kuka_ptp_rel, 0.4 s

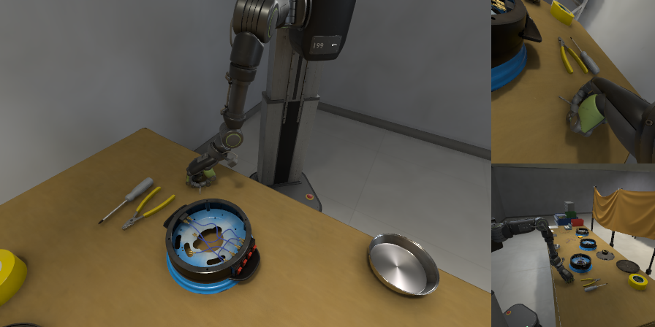R joints 102 29 -14 93 57 27 11, 348 -467 -5, 14 -2 -99, -11 -99 0, 0, tips 19 42 94, 22 57 95, 7 50 64, -12 46 59, -25 44 53. Torso joints 832. Camera 909 -435 579, -73 16 -66, 20 98 2

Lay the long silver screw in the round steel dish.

PTP_REL {A1 1.63, A2 -0.15, A3 -0.69, A4 1.39, A5 -0.06, A6 0.15, A7 -0.15}
SET_middle({middle_x 0.0, middle_y 0.0, middle_z -1.4})
SET_ring({ring_x 0.0, ring_y 0.0, ring_z -1.9})
SET_little({little_x 0.0, little_y 0.1, little_z -1.7})
